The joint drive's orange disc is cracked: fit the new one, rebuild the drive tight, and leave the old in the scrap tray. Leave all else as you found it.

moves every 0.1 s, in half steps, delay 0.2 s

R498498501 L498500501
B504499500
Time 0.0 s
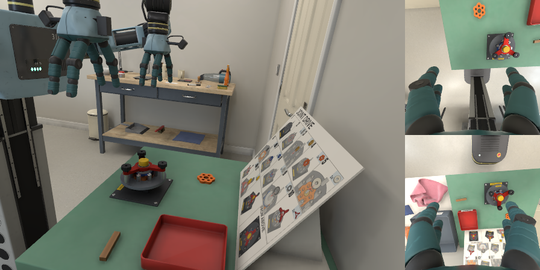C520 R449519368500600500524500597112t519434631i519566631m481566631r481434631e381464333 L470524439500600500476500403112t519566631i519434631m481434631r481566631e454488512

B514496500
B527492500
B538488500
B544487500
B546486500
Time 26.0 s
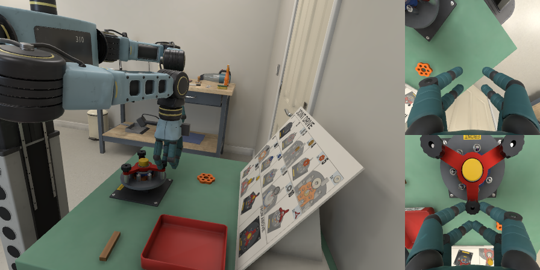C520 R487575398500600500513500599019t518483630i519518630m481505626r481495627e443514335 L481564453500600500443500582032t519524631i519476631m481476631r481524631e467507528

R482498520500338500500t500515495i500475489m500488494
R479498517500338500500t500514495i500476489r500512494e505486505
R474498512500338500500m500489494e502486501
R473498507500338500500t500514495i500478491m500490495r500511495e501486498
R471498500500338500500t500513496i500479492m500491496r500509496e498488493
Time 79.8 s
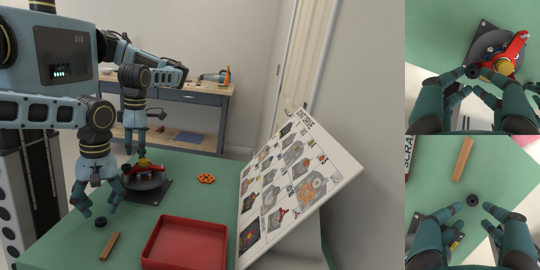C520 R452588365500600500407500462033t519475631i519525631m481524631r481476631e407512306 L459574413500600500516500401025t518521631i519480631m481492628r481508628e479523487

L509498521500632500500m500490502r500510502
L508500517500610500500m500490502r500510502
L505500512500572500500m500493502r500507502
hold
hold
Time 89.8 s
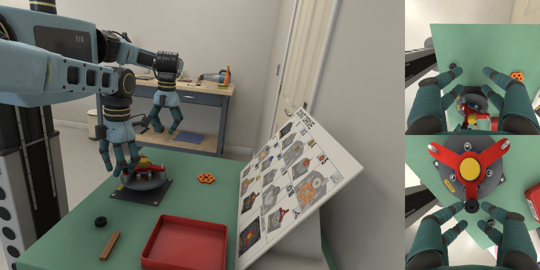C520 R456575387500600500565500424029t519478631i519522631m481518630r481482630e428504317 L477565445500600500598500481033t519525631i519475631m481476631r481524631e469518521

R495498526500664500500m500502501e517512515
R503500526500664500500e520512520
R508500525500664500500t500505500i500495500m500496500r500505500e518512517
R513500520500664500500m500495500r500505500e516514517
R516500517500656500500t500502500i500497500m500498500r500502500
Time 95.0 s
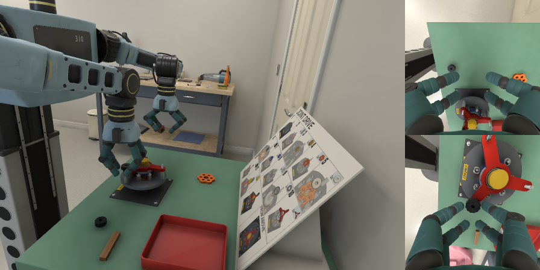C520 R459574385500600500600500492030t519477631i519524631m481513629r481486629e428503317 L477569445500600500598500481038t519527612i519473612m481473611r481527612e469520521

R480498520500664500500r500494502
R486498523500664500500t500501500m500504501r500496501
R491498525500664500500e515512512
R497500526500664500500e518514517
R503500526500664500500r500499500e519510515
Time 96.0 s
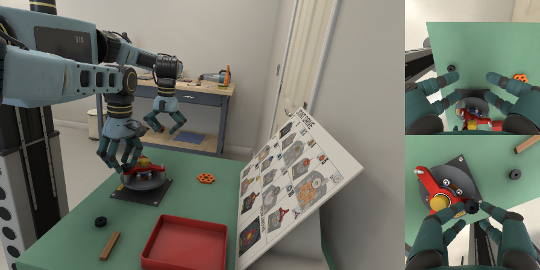C520 R456574393499600500425499433023t519480632i519519631m481519631r481481631e433509322 L477570445500600500598500481038t519527612i519473612m481473611r481527612e469520521

R485500488501390498500t500520491i500471485m500473486r500528486
R482498481501352498500t500518492i500473487m500479489r500521489e485482486
R485498477500340500500t500519492i500472486m500486492e485478486
R488498476500338500500t500517492i500474487m500487493r500512493
R493498473500336500500t500517493m500488494r500512494
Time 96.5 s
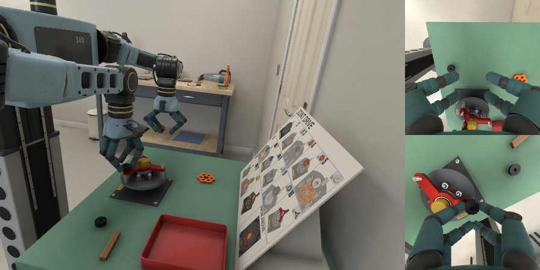C520 R456575393500600500441500419019t519482630i519517630m481506626r481495626e432509321 L477570445500600500598500481038t519527612i519473612m481473611r481527612e469520521

R499498473500336500500i500475488r500511494
R505498474500336500500i500474487m500487493r500512494
R510498478500336500500
R513498481500336500500e495482495
R517498484500336500500
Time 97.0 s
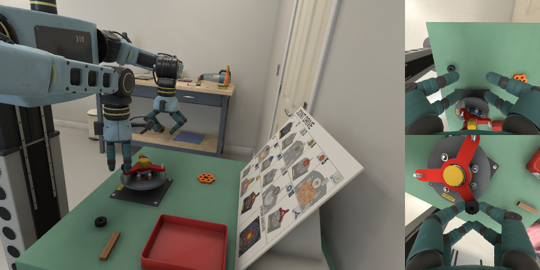C520 R456575388500600500556500417019t519482630i519517630m481506626r481495626e428505317 L477570445500600500598500481038t519527612i519473612m481473611r481527612e469520521

R520498489500336500500
R522498494500336500500
R521498499500336500500i500475488m500488494r500511494
R520498503500344500500
R514498504501386498500t499516494i501475488m500489494
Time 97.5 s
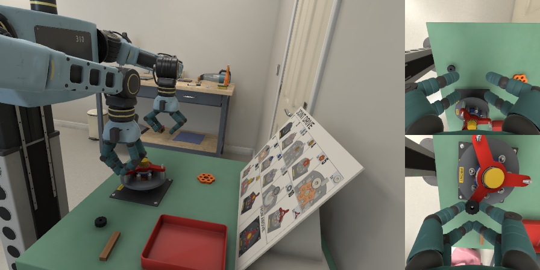C520 R460575386500600500600500502019t519482630i519518630m481506626r481495626e429503317 L477570445500600500598500481038t519527612i519473612m481473611r481527612e469520521

R508498502501434498500
R502498499t499515494i501475488r500510494
Ri501476489m500490494r500510495
Rt500514494i501476489
Ri501475488
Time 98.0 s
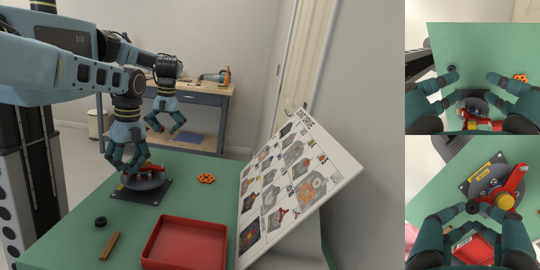C520 R462575387500600500574500567019t519482630i519518630m481506626r481495626e430503319 L477570445500600500598500481038t519527612i519473612m481473611r481527612e469520521

R499498496
Rt499515494i501474488m500488494r500511494
Rt499516493i501473487
L499498498
hold
hold
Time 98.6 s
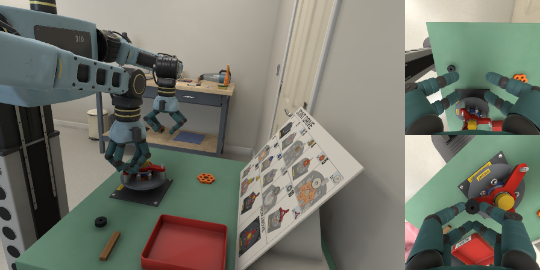C520 R462575387500600500573500568020t519482630i519518630m481506626r481495626e430503319 L477570445500600500598500481038t519527612i519473612m481473611r481527612e469520521

R492498492500548500500t500508497i501486495m500494497r500506497e495496497
R484498490500598500500t501500500i500501500m500500499r500501500e491498494
R476498487500640500500t500498500i500502500m500502500r500498500e487502488
R473498491500658500500t500496500i500504500m500504500r500496500e488504491
R471498499500662500500
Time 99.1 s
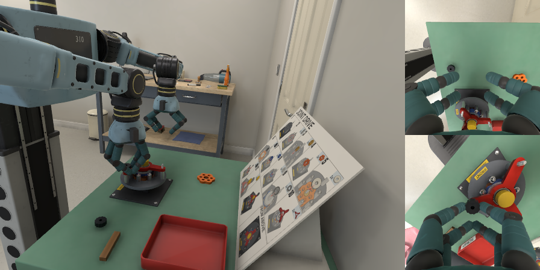C520 R462575386500600500584500554021t519482630i519519631m481507627r481494626e430502318 L477570445500600500598500481038t519527612i519473612m481473611r481527612e469520521

R472500505499664502500m500502500
R474500512499664502500i500501500m500507502r500492502
R479500515500664500500t500500501m500510503r500490503
R482500520500664500500t500499501m500510504r500489504e510510509
R486500523500664500500m500508503r500492503
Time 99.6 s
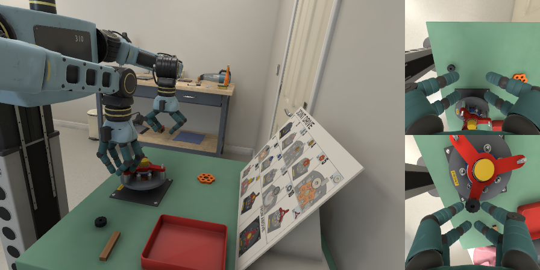C520 R457574386500600500587500450028t519478630i519523631m481511627r481490626e428504317 L477569445500600500598500481038t519527612i519473612m481473611r481527612e469520521

R491498525500664500500m500505502r500494502
R497498526500664500500
R503498526501664498500
R508500525500664500500t500505500i500496500m500495500r500504500
R513500522500664500500m500495500e518514519
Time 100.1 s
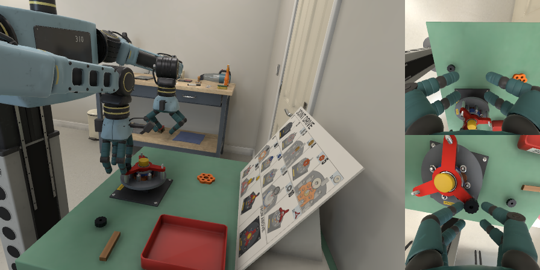C520 R455574390500600500493500400029t519477631i519523631m481522631r481478631e430507319 L477569445500600500598500481038t519527612i519473612m481473611r481527612e469520521

R514500516500648500500t500505500e514512516
R504500507501564498500t500502500r500501500e507498506
R493500496501468498500t500508497i500488496m500489496r500511496
R483500485500390500500t500516493i500477489m500478489r500522490
R482498481500354500500t500521490i500470485m500472485r500528486
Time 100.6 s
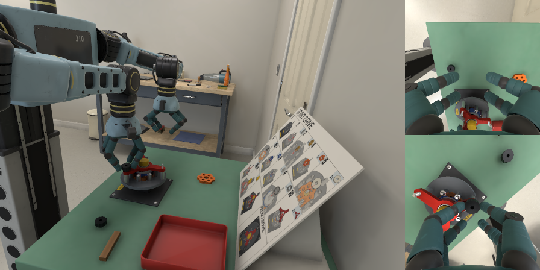C520 R457574394500600500413500452023t519481631i519520631m481517631r481482631e433509322 L477570445500600500598500481038t519527612i519473612m481473611r481527612e469520521

R486498475500342500500t500519491m500480488r500520489
R490498475500338500500t500521491m500484491r500516492
R495498472500336500500t500520492m500485492r500515492
R501498473500336500500i500472487e484480483
R507498475500336500500
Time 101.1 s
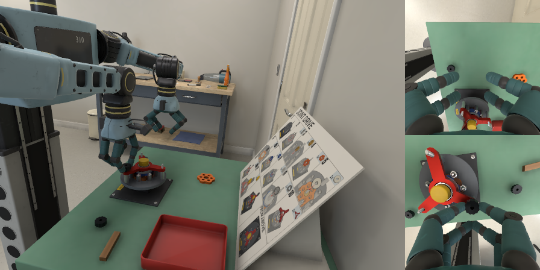C520 R455575390500600500492500400019t519482630i519517630m481505626r481494626e430507319 L477569445500600500598500481038t519527612i519473612m481473611r481527612e469520521

R513498476500336500500t500519493i500474488m500486493r500514493
R515498481500336500500t500518493i500475488m500487493r500512494
R519498484501336498500t500516494i500476490m500489495r500510495
R521498491501336498500t500514495i500479492m500492496r500508497e505488503
R524498496501336498500t499512496i500482493m500494498r500505498e510488511
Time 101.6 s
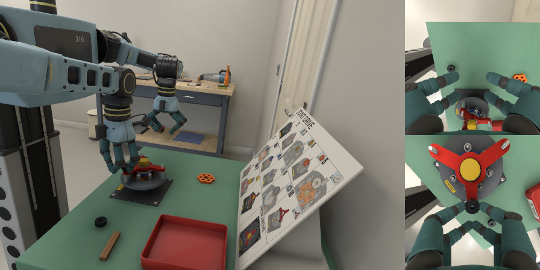C520 R457575386499600500580501440019t519482630i519518630m481505626r481494626e428504317 L477569445500600500598500481038t519527612i519473612m481473611r481527612e469520521

R522498502498336499500t499510497i500484494m500496499r500503499e515484512
R519498505500354500500t500507498i500488496m500498499r500502499
R508498502500436500500t500502499i500496499m500499499r500501499
R493498496500530500500t501499500i500501500m500501500r500499500
R481498493500608500500t500497500i500503500m500503500r500497500
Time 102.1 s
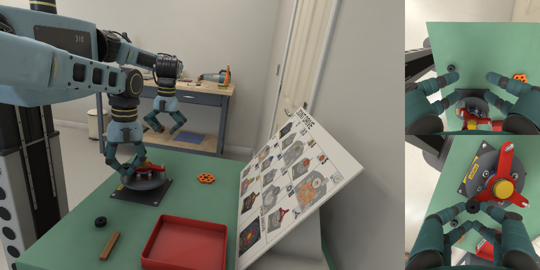C520 R461574386500600500590500544020t519483631i519519631m481506627r481493627e430502318 L477569445500600500598500481038t519527612i519473612m481473611r481527612e469520521

R475500493500646500500t500496500i500504500m500504500r500496500
R473500499500660500500t500496500e491510494
R472500505500662500500t500498500m500506501r500494501e495508497
R476498512500664500500i500499500m500509502r500492502e500508500
R477498517500664500500i500499500m500510503r500491503e505510505
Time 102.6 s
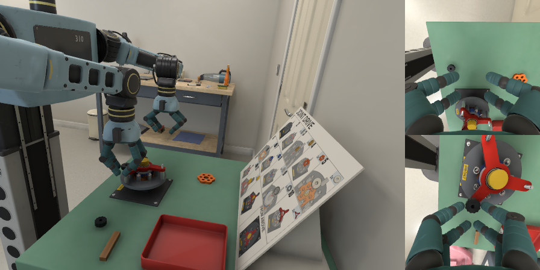C520 R459574385500600500600500492029t519478631i519523631m481509627r481489627e428504317 L477569445500600500598500481038t519527612i519473612m481473611r481527612e469520521

R482498520500664500500m500509502r500492502e510510509
R486500523500664500500m500506502r500494502
R491500525500664500500m500504501
R497500526500664500500t500499500i500501500
R503500526500664500500
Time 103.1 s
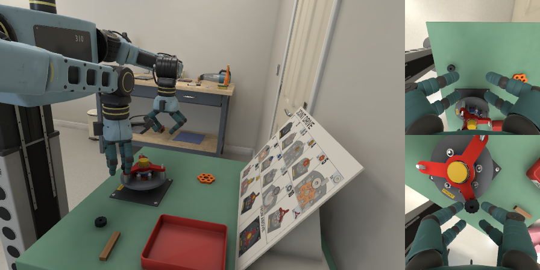C520 R455574388500600500537500407029t519477631i519522631m481520630r481479630e429505318 L477570445500600500598500481038t519527612i519473612m481473611r481527612e469520521

R506500524500664500500t500504500i500495500m500496500r500504500e518514517
R513498520500664500500i500495500e518512519
R514500516500656500500r500505500e514512516
R511500511500614500500t500501499i500498499r500502499
Rt500509497i500486495m500487495r500513495
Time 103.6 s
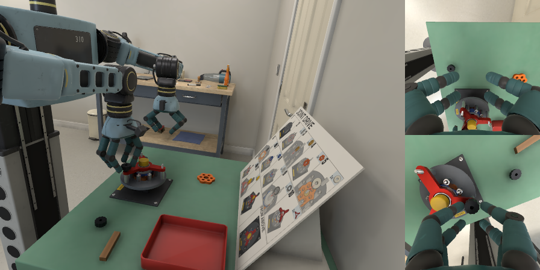C520 R456574393500600500433500426025t519479631i519520631m481520631r481480631e432508321 L477569445500600500598500481038t519527612i519473612m481473611r481527612e469520521

Rt500516493i500475488m500477489r500523489
R498498499500508500500t500520492i500471485m500473486r500527486
R498498499m500481490r500519490
Rt500521492i500471485m500484491r500516491
hold
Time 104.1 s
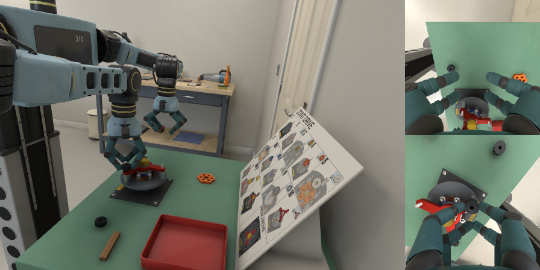C520 R458575394500600500406500467019t519481630i519517630m481506626r481495626e434510323 L477569445500600500598500481038t519527612i519473612m481473611r481527612e469520521

R495498497501474498500
R488498492501426498500
R483498487501380498500
R480498482500352500500
R483498479498342499500t499519492i500472486m500485492r500515492e487482486
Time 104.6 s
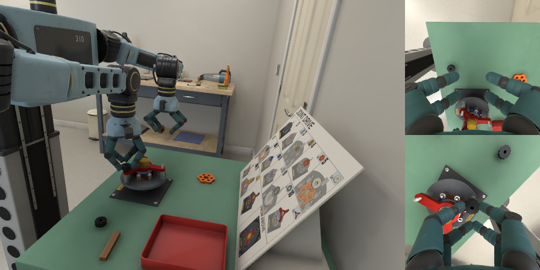C520 R457574394500600500414500449019t519482630i519517630m481505626r481495626e433510322 L477569445500600500598500481038t519527612i519473612m481473611r481527612e469520521

R488498476498338499500e484478481
R493498473500336500500t500518493m500486493r500514493
R499498473500336500500i500473487r500513493
R503498474500336500500t500517493i500474487m500487493
R509498475500336500500t500516494i500475489m500488494r500511494
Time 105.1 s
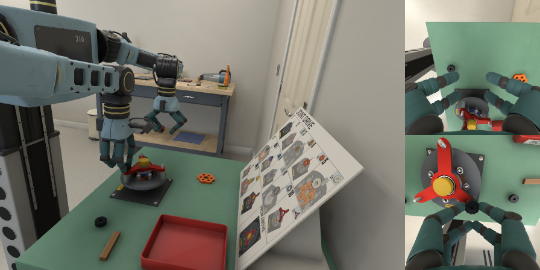C520 R455574390500600500504500400019t519482630i519517630m481506626r481495626e430506319 L477569445500600500598500481038t519527612i519473612m481473611r481527612e469520521

R514498479500336500500i500477490m500490495r500510495
R517498484500336500500t500515494e499484498
R520498489500338500500t499514495i500478491m500491496r500509496e503484503
R522498494500336500500i500479491m500492496r500508496e509486506
R523498500500336500500t499513495m500493496r500507496e512486509
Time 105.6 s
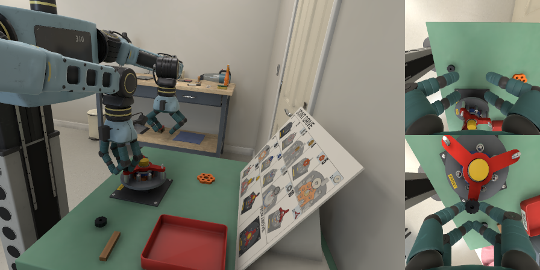C520 R457574386500600500591500459019t519482630i519517631m481506627r481494626e428504317 L477569445500600500598500481038t519527612i519473612m481473611r481527612e469520521

R521500506500336500500t500512496i500480492m500493497r500506497
R514500504501390498500t500506498i500490496m500497498r500503498
R501500498501484498500t501500500i500499500m500499500r500501500
R485498494501574498500t500498500i500502500m500502500r500498500
R477498492500632500500t500496500i500503500m500504500r500496500
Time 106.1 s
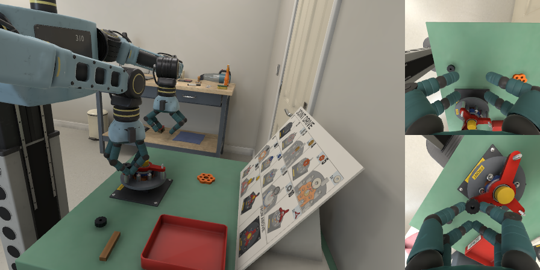C520 R462574386500600500585500553021t519482630i519519631m481506627r481494627e430502319 L477569445500600500598500481038t519527612i519473612m481473611r481527612e469520521

R474500497500654500500t500496500i500503500
R472500503500662500500t500497500m500503500e495506495
R475500508500664500500t499500500i500501500m500506501r500494501
R476498512500664500500t500500501m500509503r500491503
R479498517500664500500m500510503r500490503
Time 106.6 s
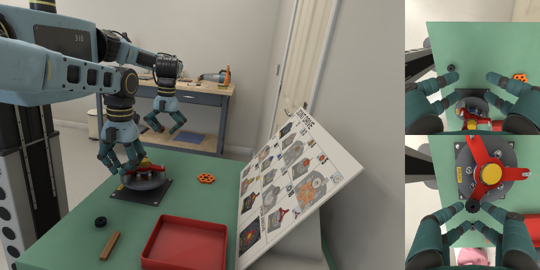C520 R458574385500600500596500470029t519478630i519522631m481510627r481490627e428504317 L477569445500600500598500481038t519527612i519473612m481473611r481527612e469520521

R484500523500664500500m500508503r500492503
R489500524500664500500t500499500m500506502r500494502e515512512
R493500525500664500500e518512517
R500498525500664500500e518512517
R503500526500664500500e518516517
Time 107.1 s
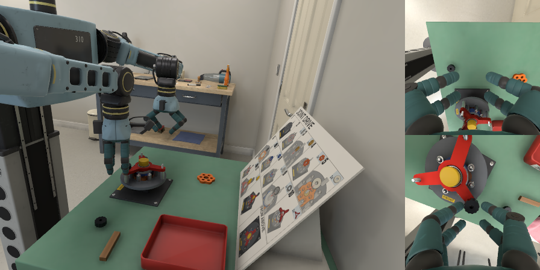C520 R455574389500600500515500401029t519477631i519523631m481521631r481479630e429506318 L477569445500600500598500481038t519527612i519473612m481473611r481527612e469520521

R510500523500664500500t500505500i500495500m500495500r500504500e518514517
R515500521500662500500m500495500
R511500511500610500500t500505500i500495500
R499498502501516498500t500502499i500496499m500497499r500503499
R488498491501426498500t500509496i500485494m500486495r500514495
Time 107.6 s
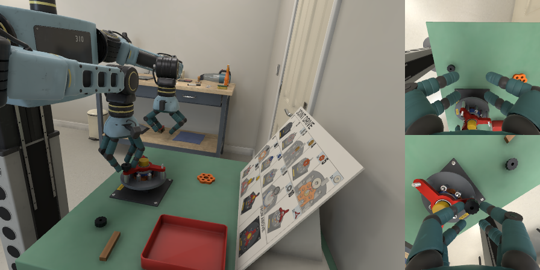C520 R457574394499600500419499442023t519480631i519519631m481519631r481481631e433508322 L477569445500600500598500481038t519527612i519473612m481473611r481527612e469520521

R482498483501368498500t500517492i500474487m500476488r500524488
R483498479500344500500t500520491i500471484m500474486r500526486
R488498476500338500500t500521491i500470484m500480489r500520489e484478483
R493498473500336500500m500484491r500516491
R499498473500336500500
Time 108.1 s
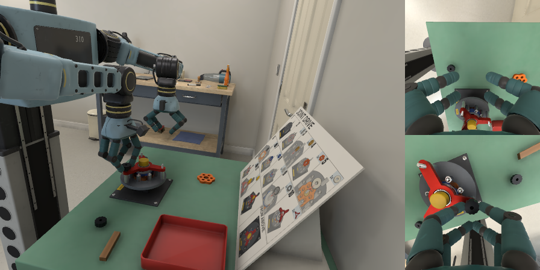C520 R455574392500600500460500408019t519482630i519517630m481505626r481494625e432508320 L477569445500600500598500481038t519527612i519473612m481473611r481527612e469520521

R505498474500336500500
R508498477500336500500
R513498481500336500500
R517498484500336500500e499484498
R520498489500336500500
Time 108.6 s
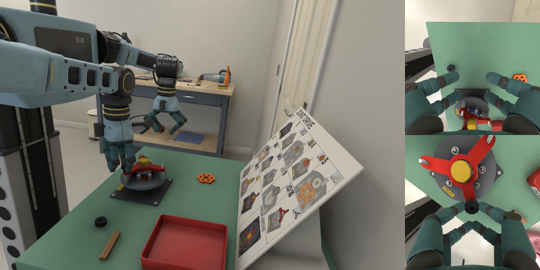C520 R456574387500600500565500424019t519482630i519517630m481505626r481494626e428505317 L477569445500600500598500481038t519527612i519473612m481473611r481527612e469520521

R522498494501336498500
R521498499501336498500
R521498506500336500500t499519492i500471485r500515492
R517498507500364500500i500471486m500486492
R509498505500410500500t499518493i500472486m500486493r500514493
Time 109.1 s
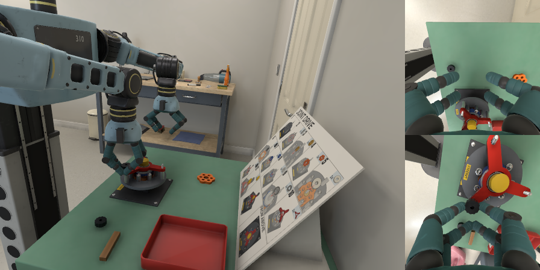C520 R461574386500600500597500524019t519482630i519517630m481505626r481494626e429503318 L477569445500600500598500481038t519527612i519473612m481473611r481527612e469520521

Rt500517494i500473487m500487494r500513494
Rt500516494i500474487m500488494r500512494
Rt500514495i500475489m500490495r500510495
Rt500512496i500479491m500493496r500507497
R497498497500508500500t500508497i500485494m500496498r500504498
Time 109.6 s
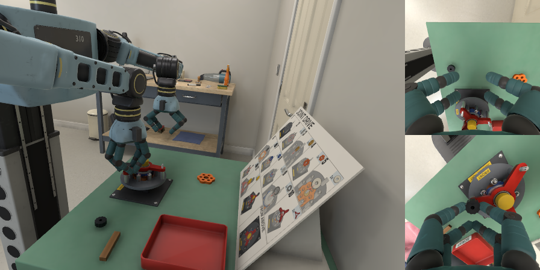C520 R462574387500600500573500568019t519483630i519518631m481505627r481494627e430502319 L477569445500600500598500481038t519527612i519473612m481473611r481527612e469520521

R491498494500550500500t500503499i500495498m500499499r500501499e497498497
R484500490500598500500t500499500i500501500m500501500r500499500e489498493
R478500490500638500500t500497500i500503500m500503500r500497500
R473500493500656500500t500496500i500504500m500504500r500496500
R473498499500662500500
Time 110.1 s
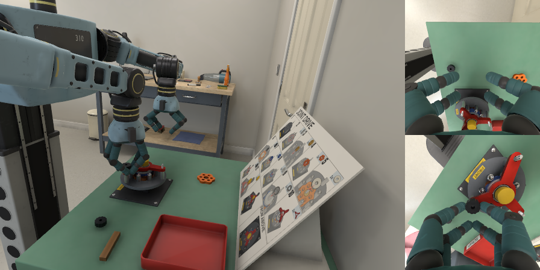C520 R461574386500600500590500544023t519481630i519520631m481507627r481493627e430502318 L477569445500600500598500481038t519527612i519473612m481473611r481527612e469520521

R474498505500662500500i500501500m500507501r500494501
R474500512500664500500m500509503r500491503
R477500517500664500500m500510503r500490503e507508506
R482500520500664500500t500499501m500508503r500492503
R486500523500662500500m500506502r500494502
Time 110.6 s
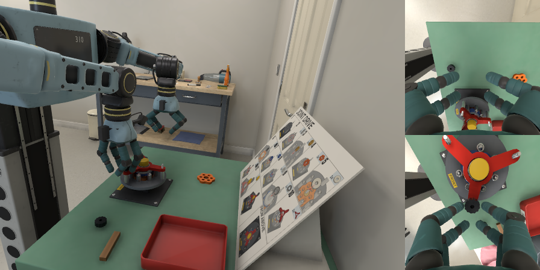C520 R456574386500600500580500441029t519478630i519523631m481515629r481485628e428504317 L477569445500600500598500481038t519527612i519473612m481473611r481527612e469520521

R491500525500664500500
R495498526500664500500
R503498526500664500500e519510515
R508500525500664500500t500506500i500495500m500495500r500505500
R513500520500664500500r500505500
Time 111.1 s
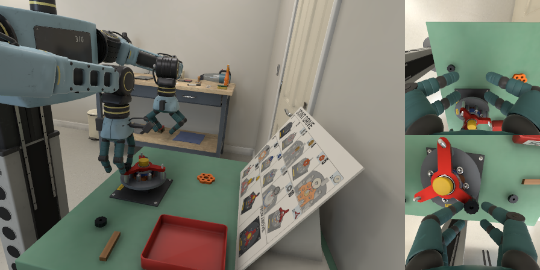C520 R455574391500600500482500402030t519477631i519523631m481522631r481478631e430507319 L477569445500600500598500481038t519527612i519473612m481473611r481527612e469520521

R514500516500648500500i500495500
R505498505500564500500t500505498i500493498m500494498r500506498
R493498496501468498500t500512495i500482493m500483493r500516493
R485498488501390498500t500514493i500479490m500481491r500519491
R482498481500354500500t500514494e486482484
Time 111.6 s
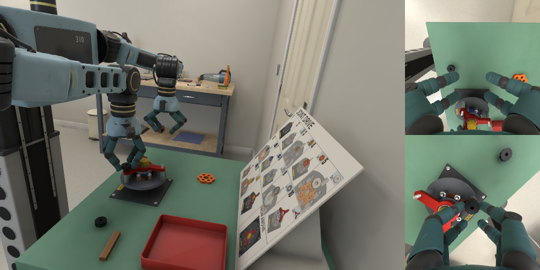C520 R457574394499600500413499450022t519481631i519519631m481516630r481484630e433509322 L477569445500600500598500481038t519527612i519473612m481473611r481527612e469520521

R485498477500342500500m500492496r500508496e485480486
R490498475500338500500t500515494i500479490m500491496r500509496e482476481
R495498474500336500500t500517493i500476488m500489494r500511494
R501498473500336500500i500475488m500488494r500512494
R507496475500336500500
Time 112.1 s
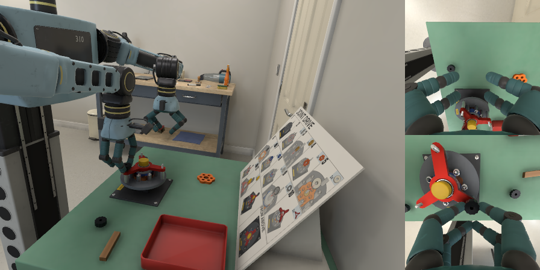C520 R455574390500600500492500400019t519482630i519517630m481506626r481494626e431506320 L477570445500600500598500481038t519527612i519473612m481473611r481527612e469520521

R512498478500336500500i500476488
R515498481500336500500
R518498486500336500500e499486498
R521498491500336500500t500516494i500477489m500490494r500510495e505486503
R522498496500336500500e509486506
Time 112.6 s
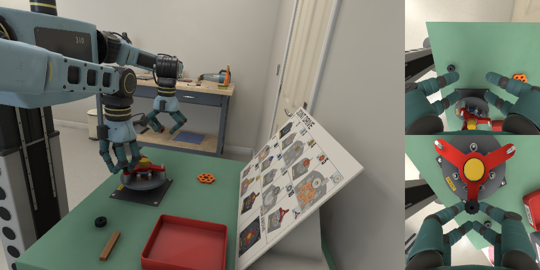C520 R457574386500600500586500449019t519482630i519517630m481505626r481494626e428504317 L477569445500600500598500481038t519527612i519473612m481473611r481527612e469521521

R522498502500336500500e513486512
R519498505500352500500t499512496i500482492m500492496r500508496e513494512
R508498502501434498500t500504499i500493498m500497499r500503499e507496506
R493498496501530498500t500498500i500501500m500501500r500499500
R481498493500610500500t500496500i500502500m500503500r500497500
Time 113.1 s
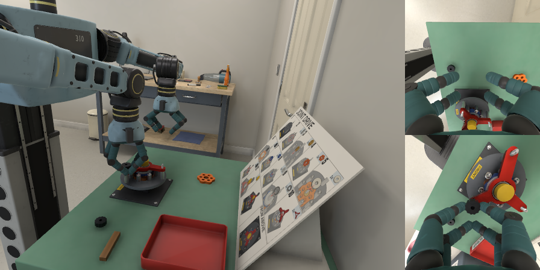C520 R462574386500600500586500551020t519483630i519518630m481506626r481494626e430502319 L477570445500600500598500481038t519527612i519473612m481473611r481527612e469520521

R475498493500648500500t500496500i500503500m500503500r500496500
R471498499500660500500
R472498505500662500500t500500499m500502500r500498500e493510494
R474500512500664500500t500500501m500508502r500493502e500508500
R477500517500664500500m500511503r500490503e505504503
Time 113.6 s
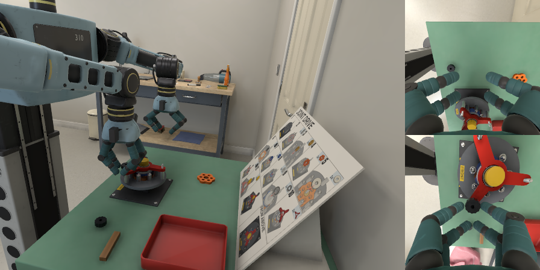C520 R458574385500600500598500481028t519478630i519522631m481509627r481490627e428503317 L477569445500600500598500481038t519527612i519473612m481473611r481527612e469519521

R482500520500664500500t500499501i500501500m500511504r500490504
R486498523500664500500m500508503r500492503
R491498525500664500500m500505502
R497500526500664500500r500497501
R503500526500664500500t499499500
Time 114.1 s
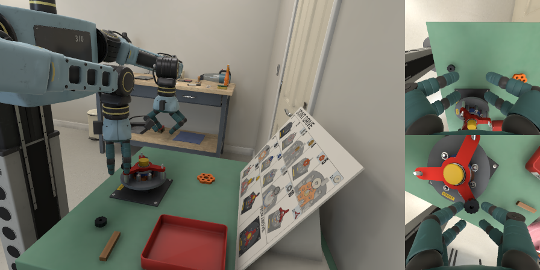C520 R455574389500600500526500404029t519478631i519523631m481520630r481480630e429505318 L477569445500600500598500481038t519527612i519473612m481473611r481527612e469520521

R508500525500664500500t499505500i500496500m500496500r500504500e520514520
R513498522500664500500m500495500e518508517
R516500517500656500500t500505500i500496500e515508514
R512500509500614500500t500502499m500498499e510508511
R505500503t500509496i500487495m500487495r500513495e504510507
